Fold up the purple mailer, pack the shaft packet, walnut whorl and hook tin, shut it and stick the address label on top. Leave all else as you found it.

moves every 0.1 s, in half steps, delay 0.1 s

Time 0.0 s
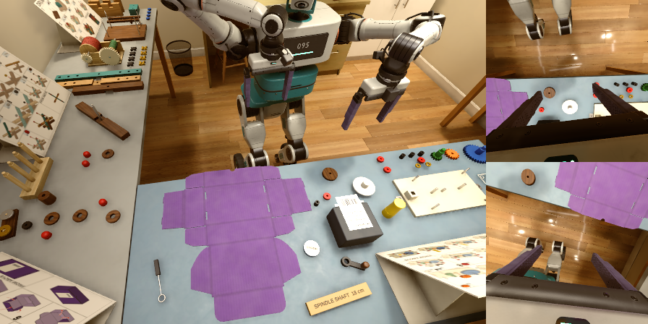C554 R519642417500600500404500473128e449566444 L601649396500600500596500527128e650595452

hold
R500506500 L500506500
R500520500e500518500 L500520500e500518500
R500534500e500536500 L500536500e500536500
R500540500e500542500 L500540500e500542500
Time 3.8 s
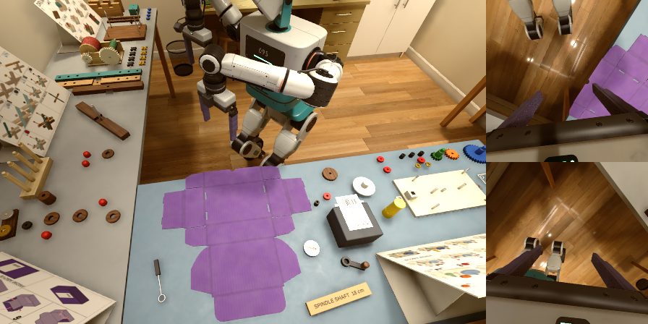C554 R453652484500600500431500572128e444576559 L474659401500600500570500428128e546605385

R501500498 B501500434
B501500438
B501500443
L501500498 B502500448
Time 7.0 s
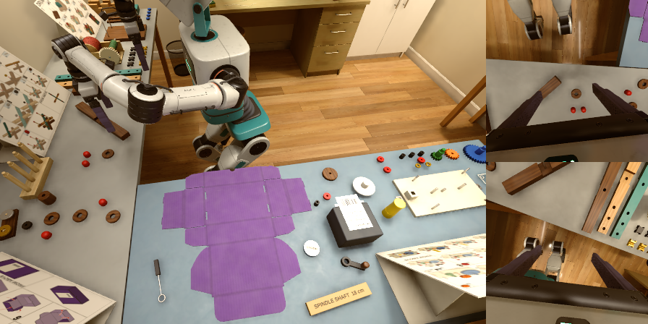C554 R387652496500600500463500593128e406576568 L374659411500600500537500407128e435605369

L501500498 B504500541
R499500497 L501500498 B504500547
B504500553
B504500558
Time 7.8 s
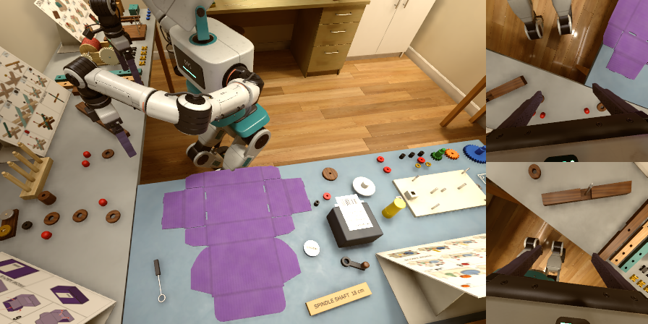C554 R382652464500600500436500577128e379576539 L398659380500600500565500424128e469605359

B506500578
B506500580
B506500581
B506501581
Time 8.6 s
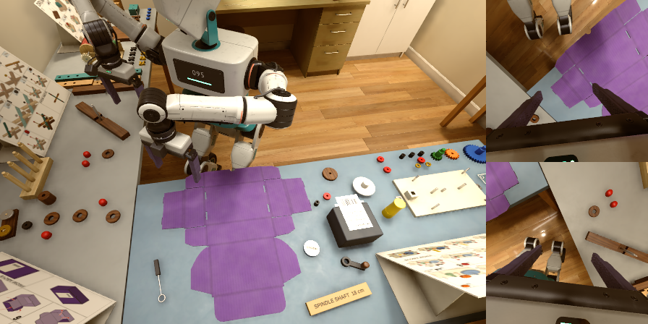C554 R397652417500600500407500537128e358576481 L450659351500600500593500464128e523605366

B506501573
B505501570
B505500566
B505500561
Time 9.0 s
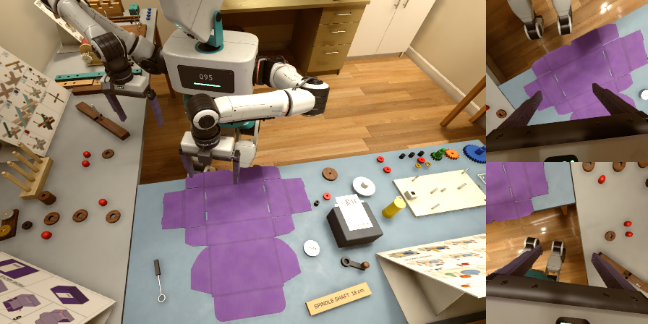C554 R411652399500600500401500515128e358576452 L478659347500600500599500486128e545605378

B504500556
B504500551
L499500502 B503500544
B503500537
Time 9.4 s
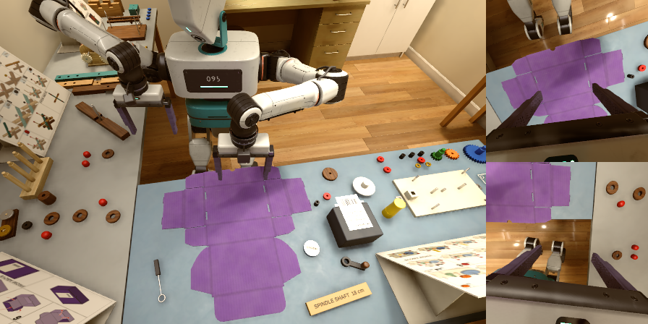C554 R424652388500600500400500497128e363576431 L500659348500600500600500504128e560605391

R499500502 B502500531
B502500524
L498500499 B501500516
R497500501 B501500509
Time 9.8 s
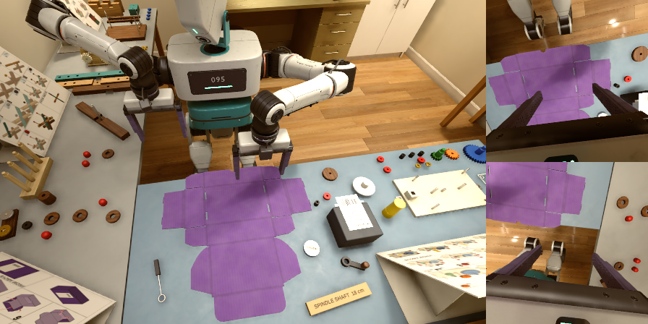C554 R432652383500600500401500487128e367576419 L511659350500600500599500513128e567605399

hold
hold
hold
hold
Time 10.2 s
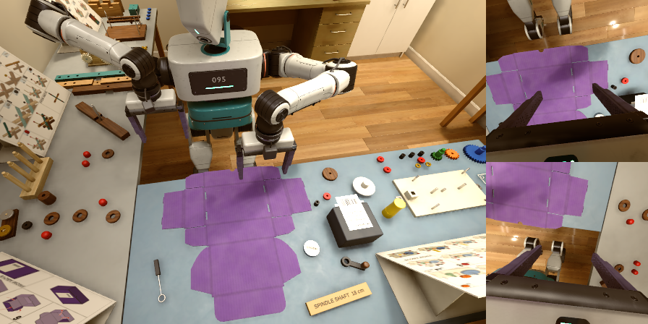C554 R433652382500600500401500486128e368576418 L513659351500600500599500515128e568605400

hold
R498500499
R495498497500504500500
R491496495498508499500
R485492493497512498500
R479490492498516496500e482504522
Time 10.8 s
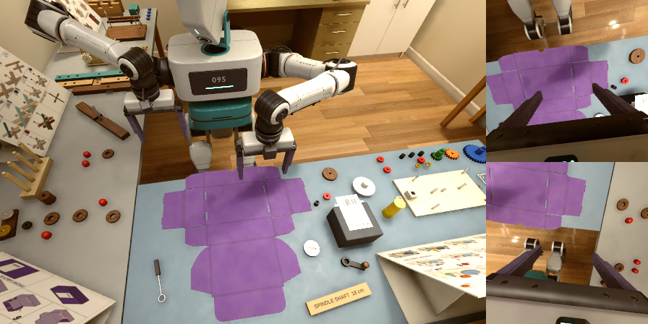C554 R432651381500600500401500489128e367576418 L513659351500600500599500515128e568605400

R476490490496520495500e480506525
R472488488494524494500e478510529
R467486489495526492500e473512533
R462486489496530491500e470516533
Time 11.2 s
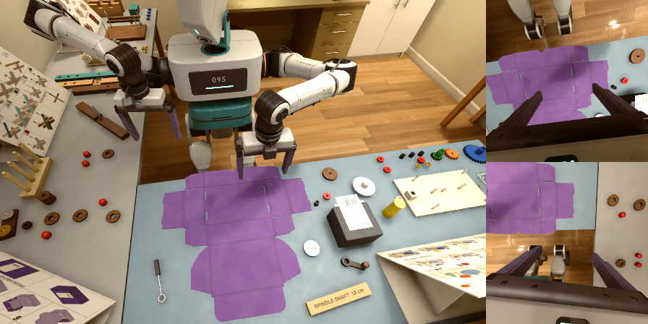C554 R427649379504600496400504504128e362578424 L513659351500600500599500515128e568605400

R461486490496532491500e469522535
R461488490497534489500e468526537
R459490491499536486500e465532537
R459492494500538484500e464538536
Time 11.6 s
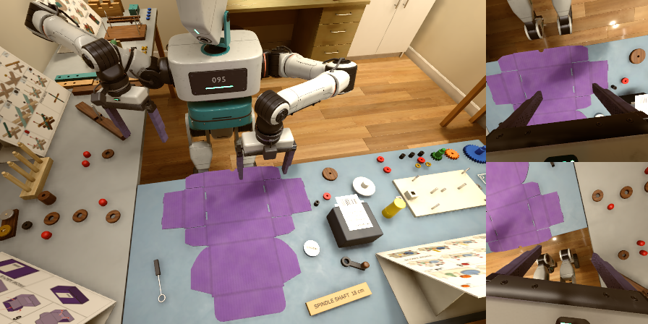C554 R418646377511599492405513528128e355583432 L513659351500600500599500515128e568605400

R463494496502538482500e463544534
R466498498503536480500e464548532
R471504498504536479500e466554529
R478508498506534478500e469558521
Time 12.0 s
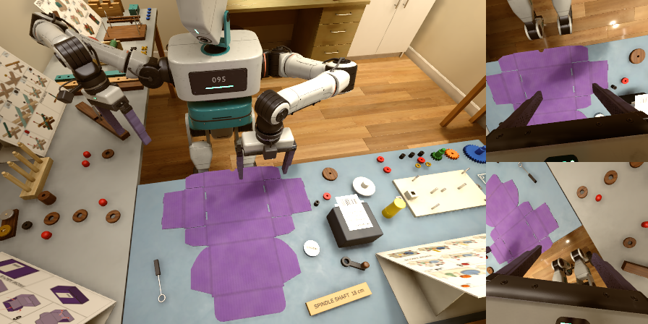C554 R410645376523597488420526554128e346594440 L513659351500600500599500515128e568605400

R484510500509532477500
R493512500512530477500
R503514499513526475500e480568495
R511516497515522476500e482572484
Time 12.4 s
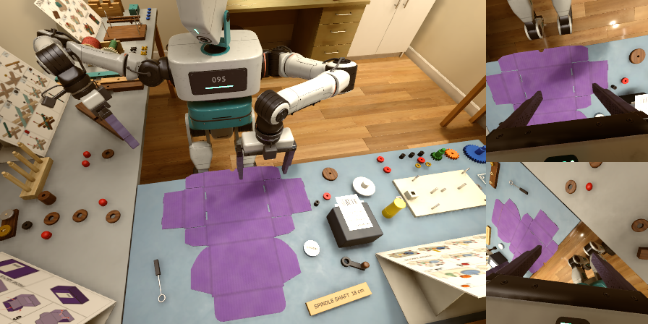C554 R406647376538592486442535574128e339608443 L513659351500600500599500515128e568605400

R520518498518518478500e487568471
R529518499519516481500e492564463
R539516498519512484500e499556452
R545514499519508488500e505548447
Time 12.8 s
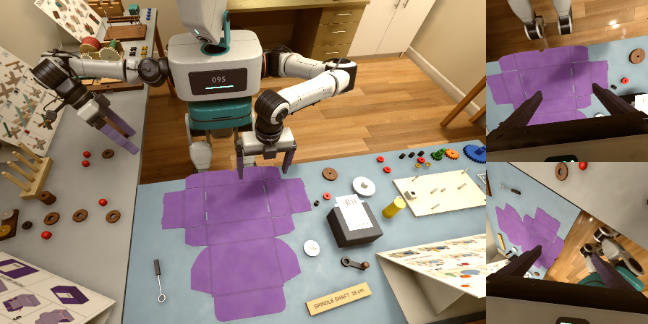C554 R411650375552585491461533586128e336623438 L513659351500600500599500515128e568605400

R548512499518506490500e509544442
R551508501518502494500e513532440 Le498500499
R552506504517500499500e516518435
R558506505517500503500e524508426
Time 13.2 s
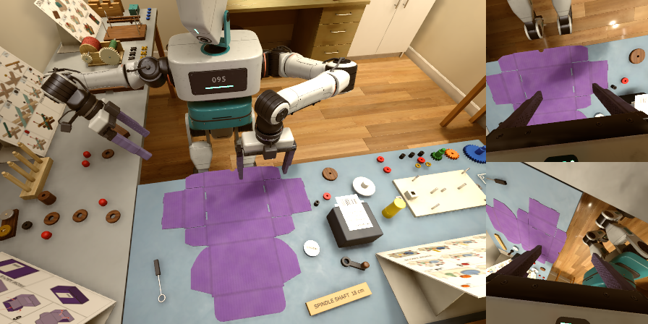C554 R421653375558581500467524591128e338632426 L513659351500600500599500515128e568605400

R554506507515500509500e526496434 Le500500500
R546506509512500512500e528486440 Le500504500
R540504508509500515500e530478443 Le498502499
R535504508508502517500e531472449
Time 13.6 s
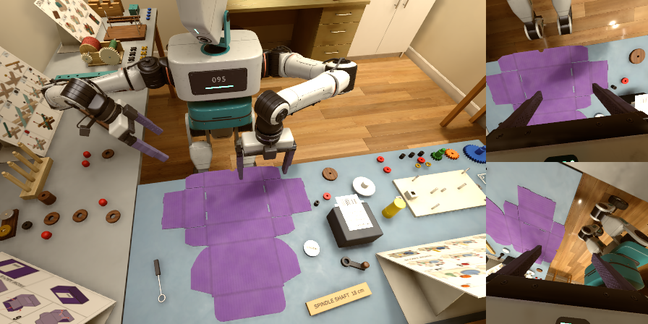C554 R432654376553584510466510593128e344632410 L513659351500600500599500515128e568605400

R532504505505504519500e534464453
R525506506503504523500e532460459
R518506504500506523500e533454466
R512504503500506523500e531452472
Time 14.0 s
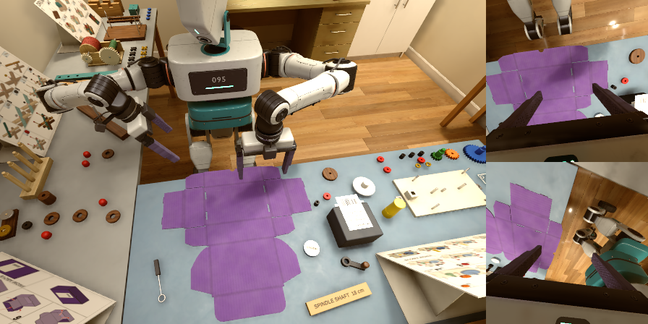C554 R439655378539591513467500594128e351624399 L513659351500600500599500515128e568605400

R506504501497508524500e530452478
R502504497495510523500e528454484
R499502495494510522500e525454490
R496500495495510520500e523456493
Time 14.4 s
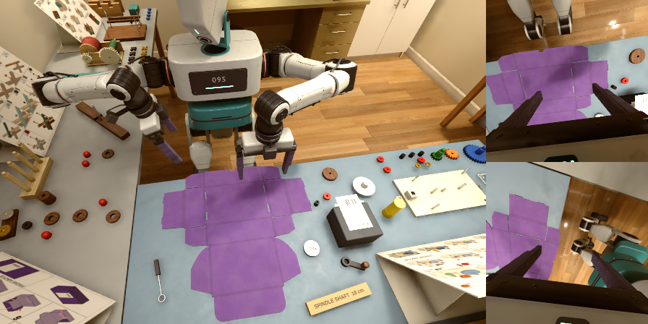C554 R441657378522597510474496596128e358614394 L513659351500600500599500515128e568605400

R493500496494508517500e521462496
R493500493494508517500e520466498
R493498493493508515500e519468500
R494498494495508511500e513474501
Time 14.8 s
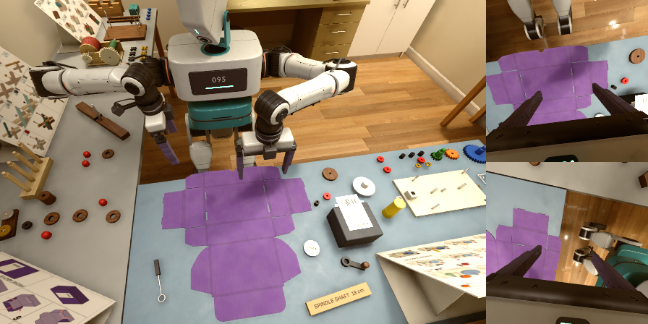C554 R440657377508600504481497598128e363605393 L513659351500600500599500515128e568605400

R493498496495506509500e511480502
R495498497496504507500e508484502
R497498498497502505500
R498500499499502502500
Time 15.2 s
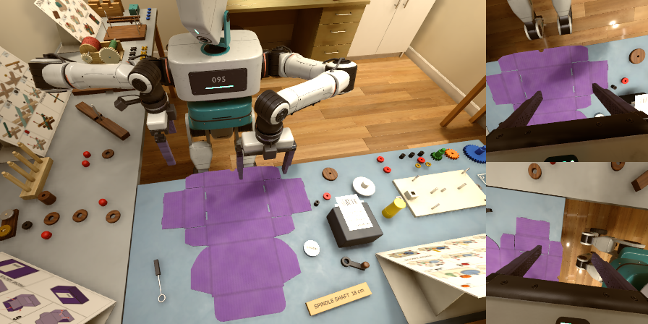C554 R438656376501600500486500599128e366600393 L513659351500600500599500515128e568605400

hold
hold
hold
R517512499500500500460 L499504497500466500460
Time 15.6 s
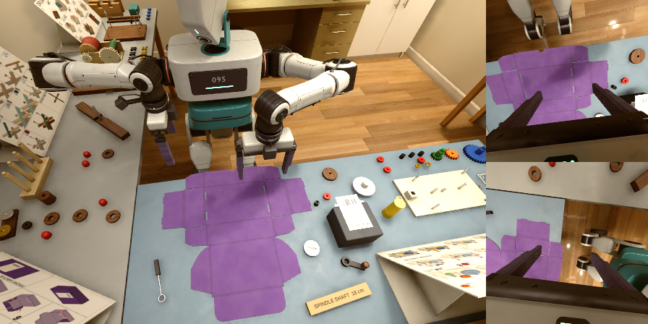C554 R438656375500600500487500599128e366599393 L513659351500600500599500515128e568605400

R533524499500500500460 L497506493500430500460
R539530498500500500460 L498508492500414500460
R540532499 L498506492500410500500
R540532499500500500460 L496506491500410500460e492486502
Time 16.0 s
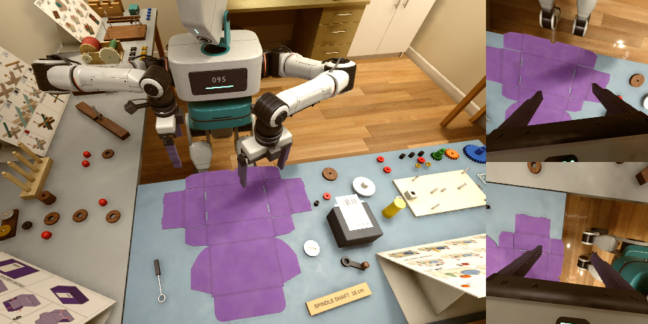C554 R444661375500600500487500599114e371599390 L513660350500600500583500556116e567604400

R542530497500498500468 L496508491500410500476e492484505
R542530497 L498508492500410500500
R540530499 L496508491500410500500
R540532499e535500481 L493508489500410500500
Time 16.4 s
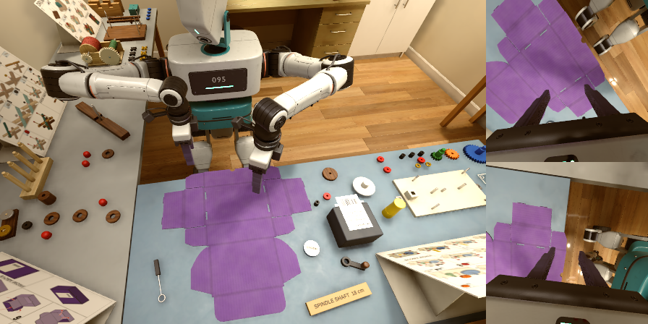C554 R453668375499600500486500599060e379600384 L512662348500600501528499596080e565602400

R539532498e535500484 L489510491500410500500
R537530497498500499500 L485514491503410499500
R532532498497500498500 L480516487505410499500
R531532500497500498500 L477518488505410499500
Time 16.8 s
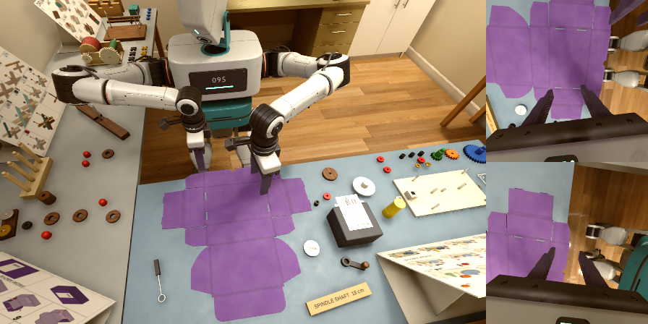C554 R462675374499600500487500599060e388600380 L510664345500600502459498591070e561601399

R529532499497500498500 L476518490505410496500
R532532498497500498500 L478518489505410496500e465496488
R530532497497500498500 L478518489506410494500e464496490
R527532498496500500500 L476520490506410494500e462502489
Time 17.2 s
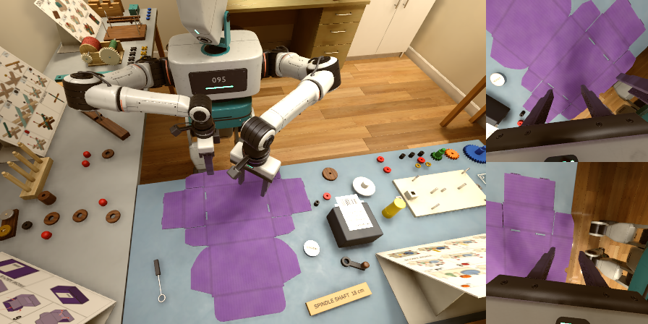C554 R469682374500600497487503599060e394602377 L505668343500600507410497544070e553601396

R523532500496500500500 L469526490506416494500e458510484
R514530499 L451536491509448496500e445524478
R505528499 L435548495512482500500
R502528501 L425558496513498501500
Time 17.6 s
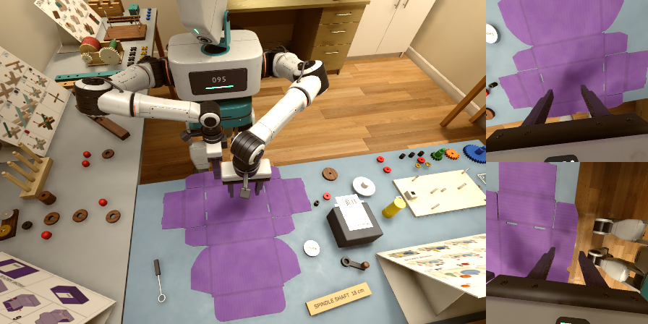C554 R474689374500600495487505599060e400604374 L497674341498599513401500488070e543603392

R500524500 L425560496513502501500
R499518502 L441562497511502502500
R500514500 L462560498506500501500
R500514500 L482552498502500501500
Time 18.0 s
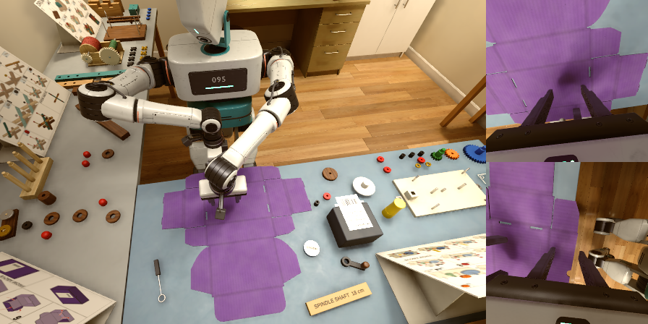C554 R474694374500600495487505599060e401607373 L481687340497597523401500487070e524617388

R500512500 L494542499
R500514500 L499528497
R500516500 L501526498
R500516500
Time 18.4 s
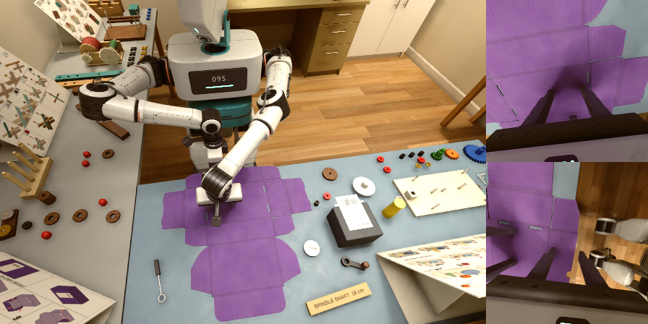C554 R474695374501600493487507599060e401608373 L479694340497597524401500487070e521623387

L501526498
hold
hold
R501510494488500497500 L501528498
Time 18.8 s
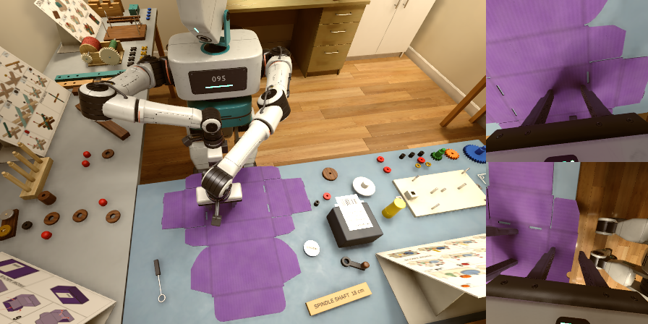C554 R474696374501600492487508599060e401607373 L479694340497597523401500487070e521623387

R502504485474500496500 L501530498
R502498478480500497500
R502494478491500499500
R502494482
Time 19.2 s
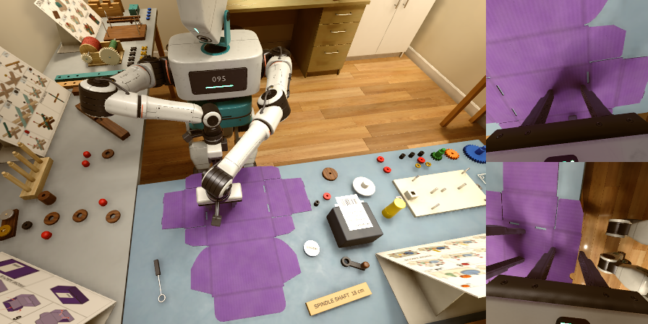C554 R474695371503598478487522597060e402605374 L479694340497597524401500487070e521623387

R502494489
R502490489
R502484489
R500478488497500498500
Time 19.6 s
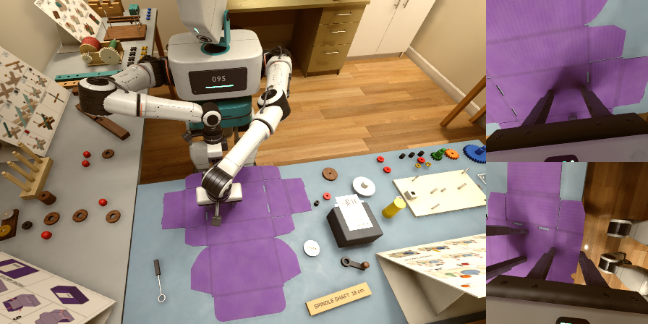C554 R474694370502598478487522597061e402604374 L479694340497597523401500487070e521623387

R501472487495500497500e493476512
R502468485495500497500e488478512
R502466482494498491500e477486511
R505466477487496487500
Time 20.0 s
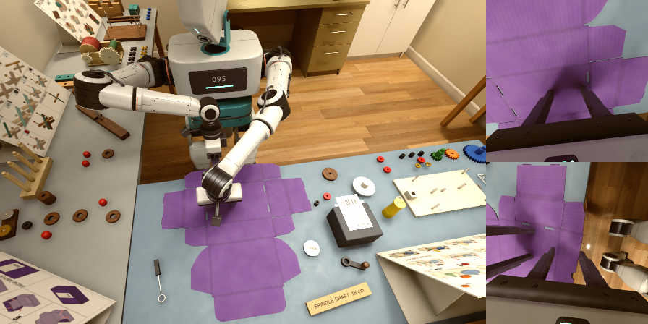C554 R474688369505597476487525596061e401601376 L479694340497597523401500487070e521623387

R506466471483496485494
R508478465493496484500
R510492457505496484472
R511506455512496484500
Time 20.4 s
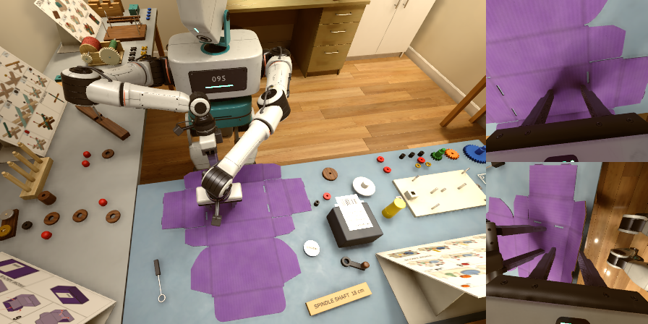C554 R475682365516594470487532594046e393600378 L479694340497597523401500487070e521623387

R510516464517496487474
R507516481518498494500
R504510493516498500487
R500510507
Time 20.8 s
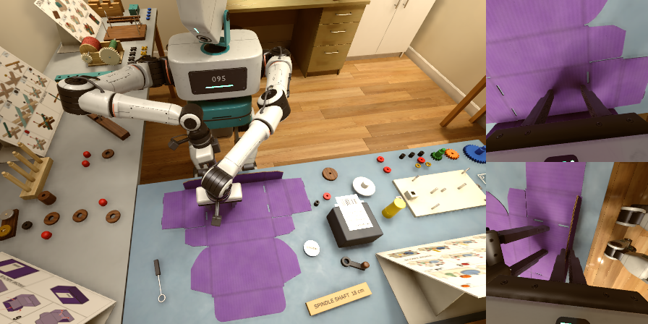C554 R477684361523596484487519597007e388606377 L479694340497597523401500487070e521623387

R501510505
R500508504498500499500
R500506504
hold
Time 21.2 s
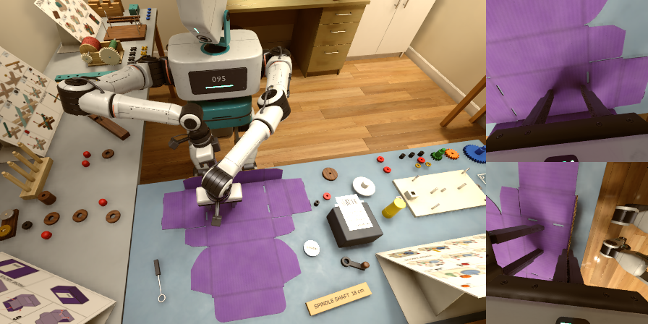C554 R476684363523596486487518598003e387607377 L479694340497597523401500487070e521622387

hold
hold
L509502496502496513500
L520472494500492526530
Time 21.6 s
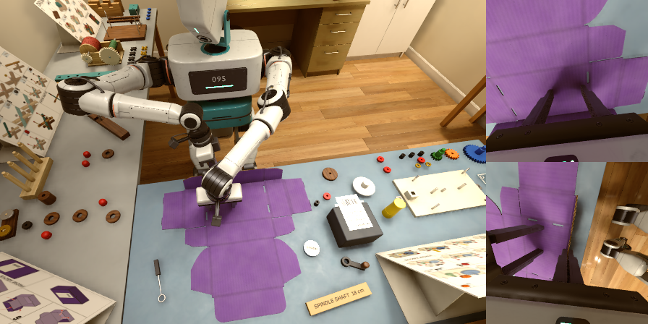C554 R476684363523596485487518597002e387607377 L479694340496597523401499487070e521622387

L541446490497490531500
R500504500503500499500 L551430489496490533500
R501502494515500502500 L568430488498488534500
R502498489528500503500 L580434488500488535500
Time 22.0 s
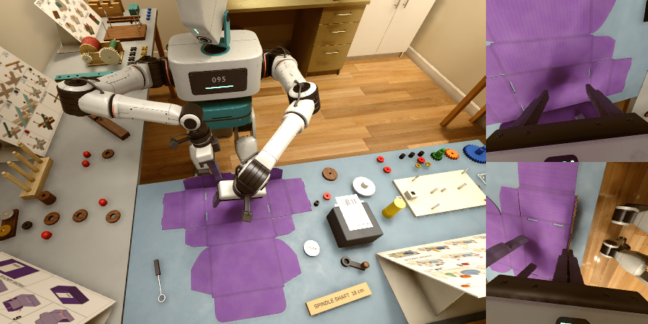C554 R476684363522597487487516598002e387607377 L489682338471594520405476480100e543617388

R498492503525498501500 L587438492501490533500
R494482522515498495500 L587440499499490532500
R487470544508498491500e465494516 L589442515499490532500
R482456560506498487500e448486527 L592448530501490533500e597506559
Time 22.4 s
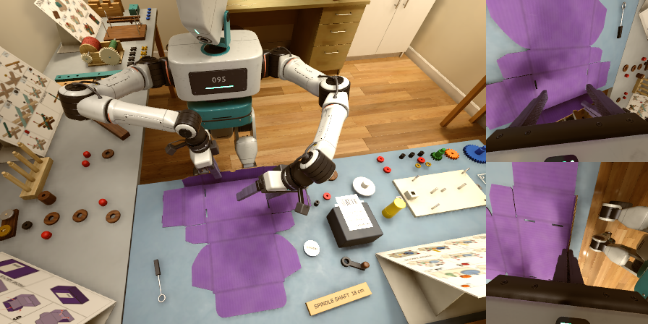C554 R475681365523597502486501599002e387609376 L508668337447583515417452472100e566616396

R478442571506498483500e433490536 L593450540501490533500
R472432577505496480500e423496545 L593450543499492532500
R470428576506494478500e423502549 L595452544501492533500
R472426569506494478500 L593452543502490532500
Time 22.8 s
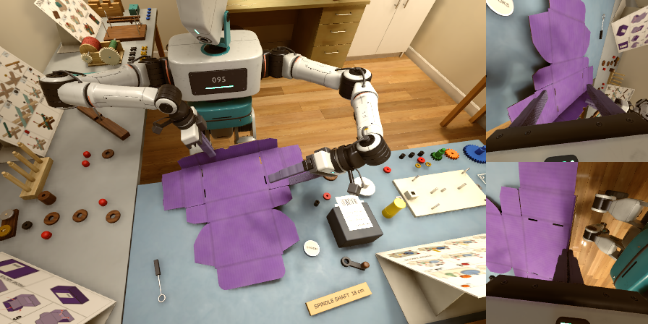C554 R470667381537593505483501599002e373607384 L529657345427567510434433467100e587618411

R473426559506496478500 L591452544502490532500
R475432548508496479500 L582460546501492533500
R481444535506496483500 L547488550501492533500
R486456522506496487500 L505518553500494531500
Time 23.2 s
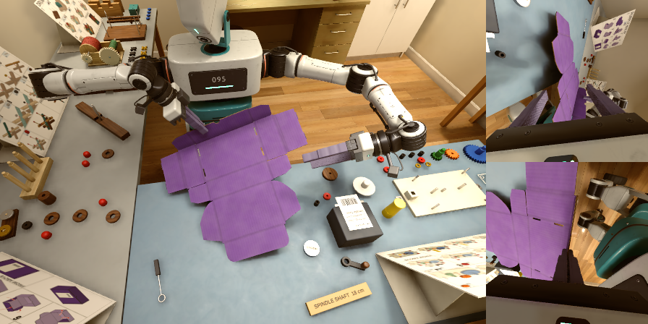C554 R464652393551585509480501598002e358609396 L548647355411546504456418463100e599624425

R493476512 L471532548502500527500
L449534537504508524500
R500500500501500498500 L440528525507516519500
L441518516509522512500
